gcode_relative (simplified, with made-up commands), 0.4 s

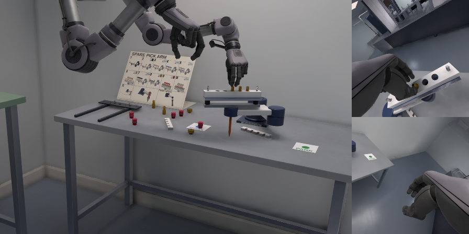R 480 -320 408, 1 0 -100, 100 -1 1, 32, tips 15 23 124, 23 71 125, 5 71 125, -11 40 66, -27 37 59. L 593 154 244, 0 0 -100, -42 91 -1, 21, tips 15 -29 124, 22 -65 125, 5 -65 126, -11 -40 66, -27 -38 59. Base. Camera 691 -1491 564, -19 94 -28, 98 21 3

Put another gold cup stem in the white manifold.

T1 G91 G1 X0.0 Y0.0 Z0.0 A0.0 B0.0 C0.0 S32.5
T2 G91 G1 X-35.9 Y28.2 Z7.2 A0.0 B0.0 C0.0 S25.2
T2 M100 (thumb) 0.1 2.2 0.0
T2 M100 (index) -0.1 -1.9 0.0
T2 M100 (middle) 0.0 -1.9 -1.0
